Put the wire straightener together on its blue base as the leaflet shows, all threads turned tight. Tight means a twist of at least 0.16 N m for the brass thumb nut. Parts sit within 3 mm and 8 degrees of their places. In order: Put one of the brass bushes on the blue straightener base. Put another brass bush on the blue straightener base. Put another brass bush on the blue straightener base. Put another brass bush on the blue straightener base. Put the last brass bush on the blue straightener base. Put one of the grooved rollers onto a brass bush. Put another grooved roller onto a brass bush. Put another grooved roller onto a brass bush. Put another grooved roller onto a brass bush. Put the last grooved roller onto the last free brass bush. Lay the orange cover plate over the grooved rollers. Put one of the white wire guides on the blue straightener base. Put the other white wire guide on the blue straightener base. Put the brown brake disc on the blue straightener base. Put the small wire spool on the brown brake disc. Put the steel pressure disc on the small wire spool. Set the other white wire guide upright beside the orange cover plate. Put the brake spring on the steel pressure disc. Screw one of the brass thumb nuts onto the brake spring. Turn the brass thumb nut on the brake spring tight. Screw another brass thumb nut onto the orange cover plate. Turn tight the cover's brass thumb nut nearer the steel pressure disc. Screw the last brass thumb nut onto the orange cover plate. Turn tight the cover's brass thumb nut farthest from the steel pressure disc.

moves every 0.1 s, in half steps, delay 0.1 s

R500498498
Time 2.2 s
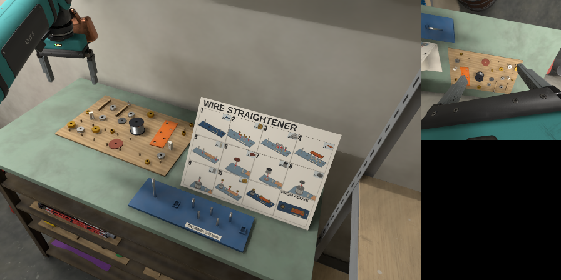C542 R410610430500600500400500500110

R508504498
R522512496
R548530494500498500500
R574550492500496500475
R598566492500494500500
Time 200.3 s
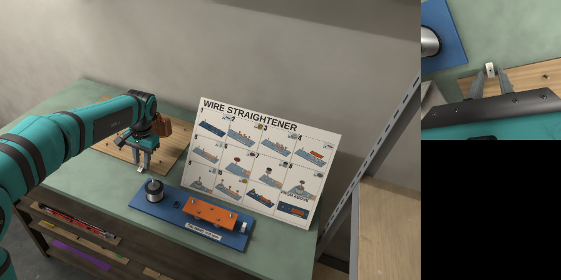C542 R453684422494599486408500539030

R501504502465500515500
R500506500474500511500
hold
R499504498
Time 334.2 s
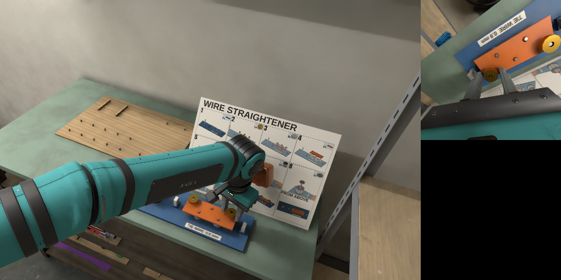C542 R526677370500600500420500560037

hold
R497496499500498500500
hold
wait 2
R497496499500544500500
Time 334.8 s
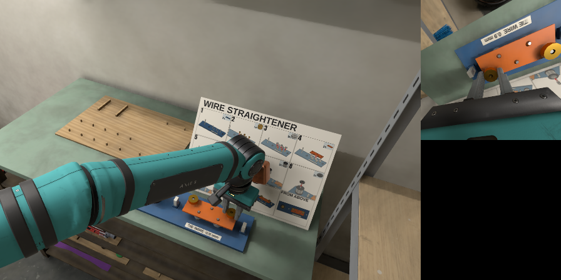C542 R527677370500600500416500554029

R497498499500590500500
R497498499500628500500
R499498499500644500500
R497498498500650500500
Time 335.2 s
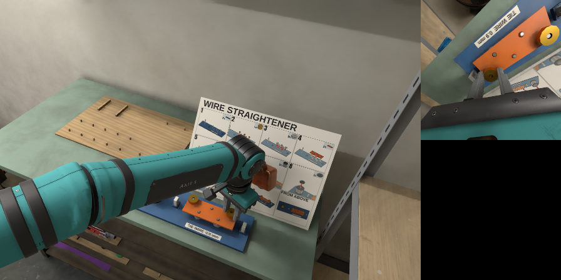C542 R527677370500600500438500579028

R496498498500652500500
R498498499500652500500
R498498498500652500500
R498498498500652500500
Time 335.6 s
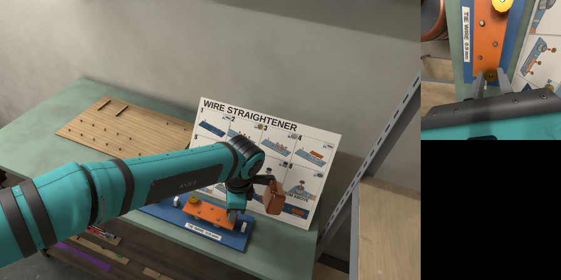C542 R527677370500600500512500599028

R497498499500652500500
R496498498500652500500
R497498497500652500500
R497498498500652500500
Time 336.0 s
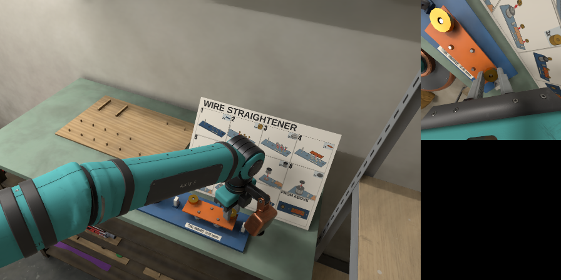C542 R527677371500600500580500560028

R496498498500652500500
R497498497500652500500
R496498498500644500500
R498498498500606500500
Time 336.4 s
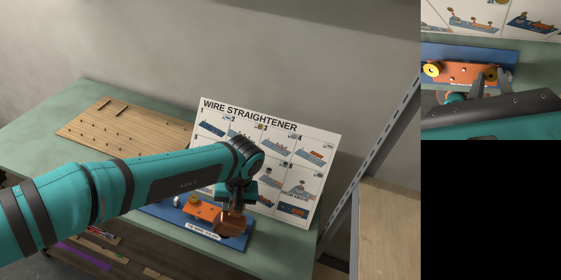C542 R527677371500600500599500484028

R497498497500564500510
R496498497500528500509
hold
hold
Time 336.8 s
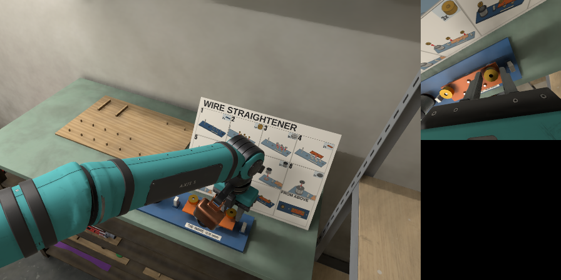C542 R526677370500600500581500441037

hold
R499496498
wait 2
R499498498500456500500
R499498498500410500500
